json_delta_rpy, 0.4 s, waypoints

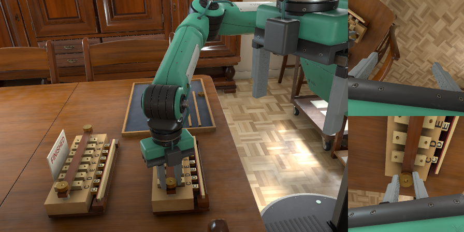R 627 167 91, -1 -1 -100, -98 -20 1, 27. L 483 400 387, 0 0 -100, -33 94 0, 110. Base. Camera 685 733 576, -12 -87 -48, -98 17 -6

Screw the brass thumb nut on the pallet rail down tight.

{"right": {"position": {"x": -0.8, "y": 0.3, "z": 1.0}, "rotation": {"roll": -0.1, "pitch": 0.0, "yaw": -5.9}, "grip": 0.00}, "left": {"position": {"x": 0.2, "y": -0.2, "z": 0.2}}, "base": {"forward": 0.1, "left": -0.1, "turn_left": 0.0}}
